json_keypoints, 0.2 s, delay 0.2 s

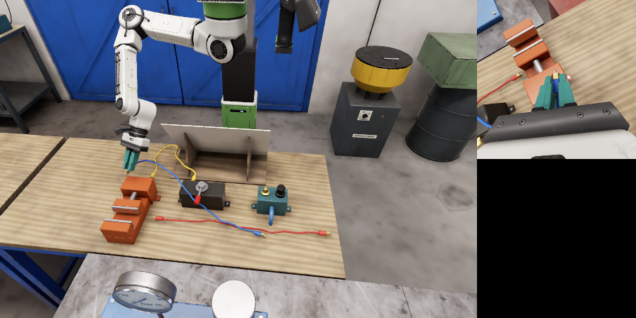R 599 -353 148, 61 -22 -76, -35 -94 -1, 14. Base. Camera 1309 154 900, -73 -9 -68, -11 99 -1
{"arm": {"points": [525.0, -326.8, 238.8, 604.5, -337.4, 147.9, 592.8, -369.0, 147.7]}, "base": [0.0, 0.0, 0.000]}

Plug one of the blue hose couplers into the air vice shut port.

{"arm": {"points": [441.0, -343.9, 185.1, 530.7, -341.5, 104.8, 529.0, -361.4, 104.8]}, "base": [0.1, 0.0, 0.000]}
